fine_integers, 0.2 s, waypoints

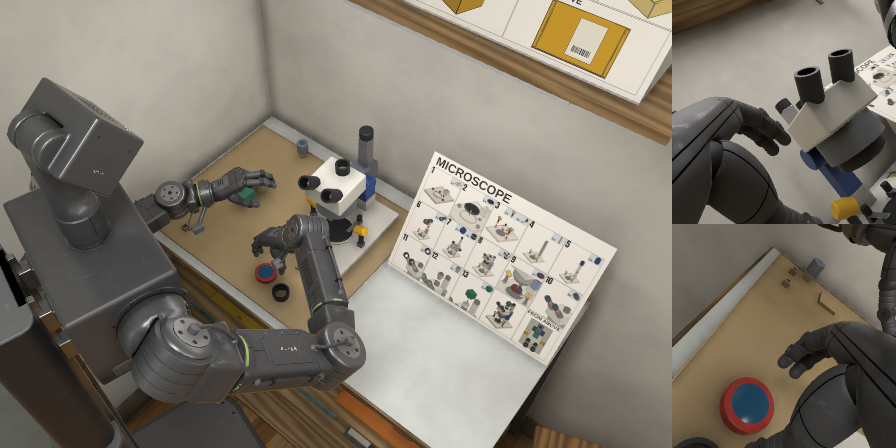R 381 111 65, -10 1 -99, -20 98 3, 64, tips 13 1 104, 20 78 105, 5 77 105, -8 33 55, -18 33 50. L 440 222 155, 77 -28 -57, -54 20 -82, 61, tips 12 -2 104, 20 -76 105, 5 -76 105, -8 -34 55, -18 -32 50. Base. Camera 18 -685 1278, 35 51 -78, 82 -57 0
38108,11066,6524,3011,-30249,-263,6369,1261,122,10435,1980,7753,10507,495,7749,10538,-809,3345,5510,-1757,3317,4974,43975,22206,15499,-13761,19666,-10251,6129,1242,-218,10446,1994,-7603,10522,498,-7613,10513,-795,-3362,5519,-1778,-3246,4973,0,0,0

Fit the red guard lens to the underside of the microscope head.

37281,12154,5335,4586,-31011,-19,6366,1266,104,10432,1976,7787,10503,491,7767,10539,-812,3347,5518,-1801,3326,4911,43976,22205,15503,-13756,19670,-10246,6131,1247,-225,10448,1988,-7566,10513,495,-7624,10515,-797,-3361,5525,-1749,-3247,4924,19,-18,-1
